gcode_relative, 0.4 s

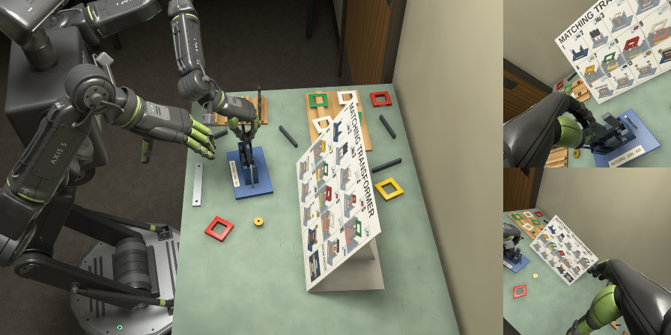R 287 -400 499, 0 0 -100, 100 0 0, 96, tips 15 -12 123, 21 106 124, 4 106 125, -13 107 122, -28 104 102. L 462 -84 166, 3 -1 -100, -100 4 -3, 2, tips 15 -39 125, 24 -57 125, 7 -57 125, -10 -42 56, -22 -42 51. Base. Camera 321 -1084 1234, 10 63 -77, 97 -22 -6

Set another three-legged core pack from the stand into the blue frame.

T1 G91 G1 X-0.1 Y-0.6 Z-0.1
T2 G91 G1 X-0.6 Y-0.5 Z-4.5 A-0.2 B-0.6 C-0.5 S0.0
